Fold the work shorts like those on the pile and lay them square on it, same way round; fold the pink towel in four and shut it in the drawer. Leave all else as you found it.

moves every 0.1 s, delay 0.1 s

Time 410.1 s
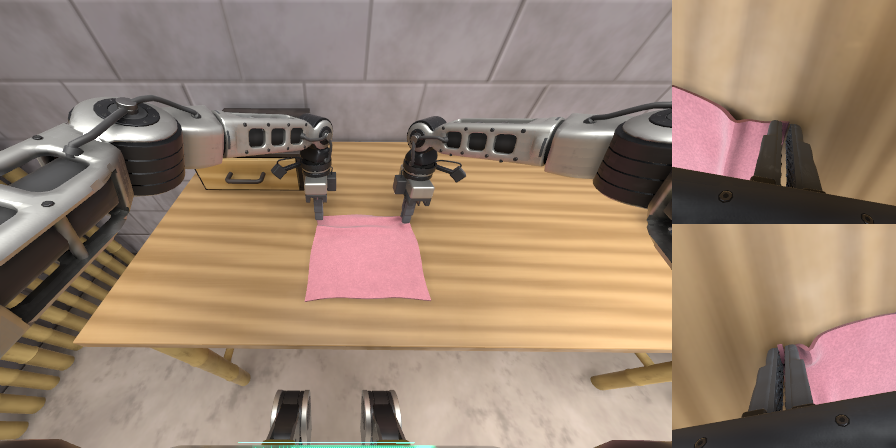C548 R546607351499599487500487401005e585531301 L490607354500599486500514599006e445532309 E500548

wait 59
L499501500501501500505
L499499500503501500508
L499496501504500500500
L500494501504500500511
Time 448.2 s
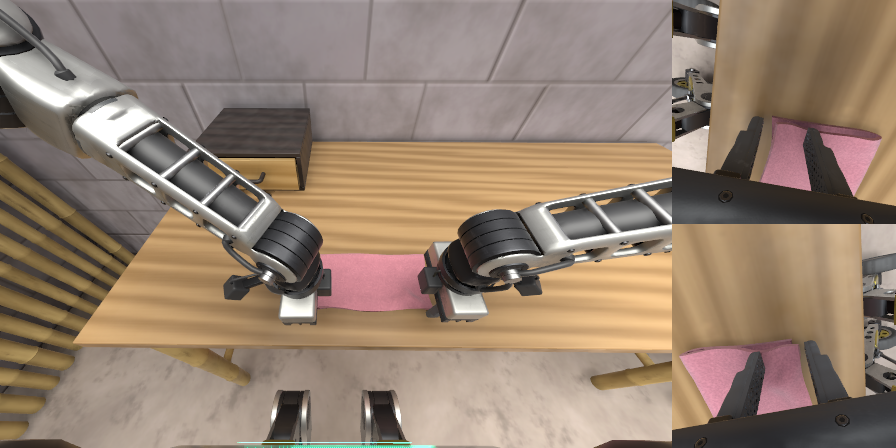C548 R544604295500599512500512401040e612525281 L487604294501599513500487599040e429510305 E500548

R500487501498500500500 L500487500497500500500
R500484501497500500500 L500484501497500500500
R500479503497500500500 L501479503498500500500
R500477504498500500500 L500477505498500500500e493484492
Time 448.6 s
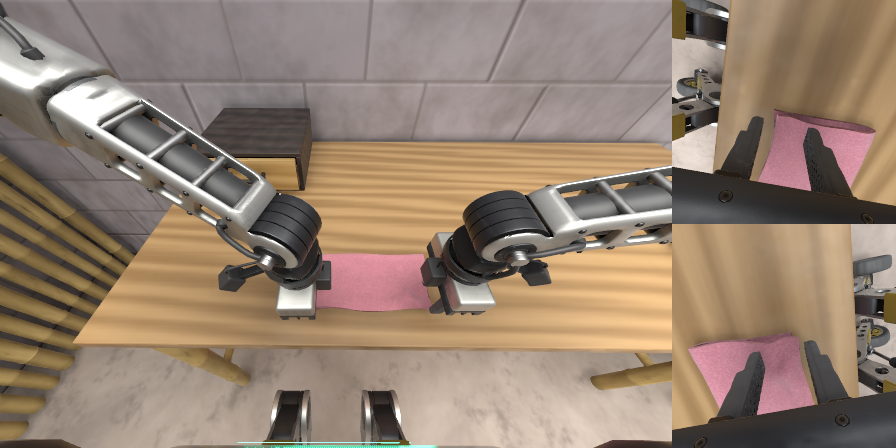C548 R544598295500600508500508400040e612522280 L487598294501600509500491600040e426507303 E500548

R500484503 L500484504e495490495
Le499497498
hold
hold
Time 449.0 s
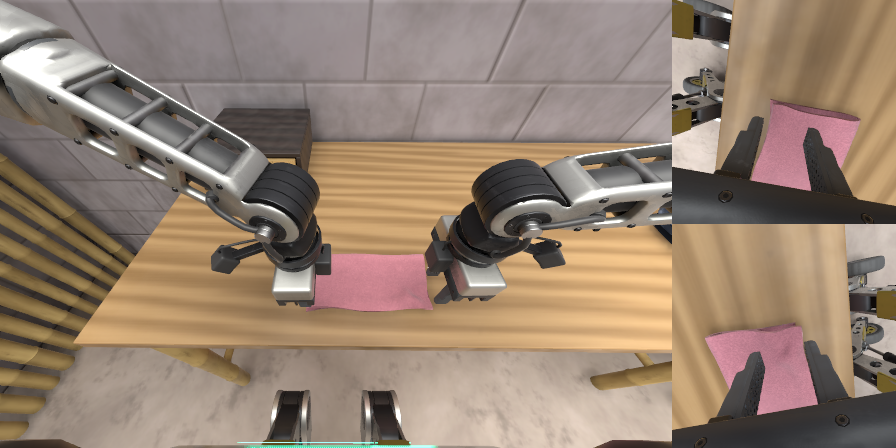C548 R544592296500600507500507400040e613519279 L487592295501600507500493600040e424503301 E500548

R516491506499500500500 L486490512502500500500
R532483512498500500500 L472481525504500500500
R537479514498500500500 L466477529505500500500
R535480513498500499500e517498470 L467478529505501501497
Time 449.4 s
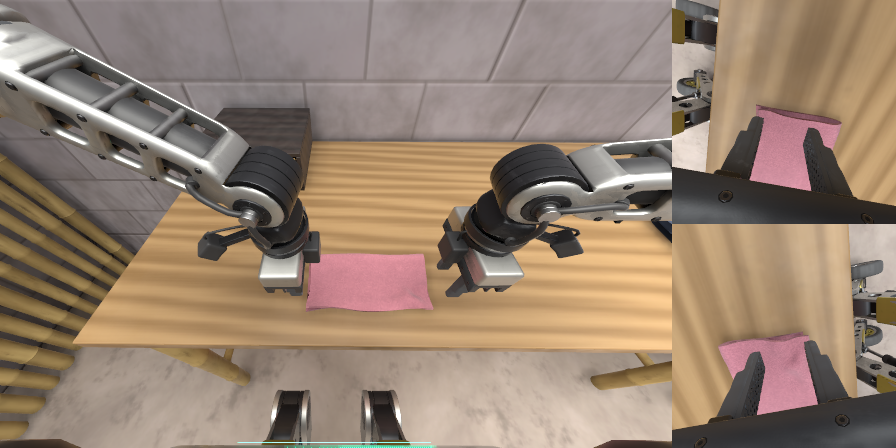C548 R551588299500600505500505400040e618519272 L482588300501599510500490599040e417501298 E500548

R533481512498500499500e513497474 L469480530505501501500
R532483511498500500500 L470482530505500501500
R529485510498500500500 L472484529506500500500
R527486509498500499500 L473487529506500500500
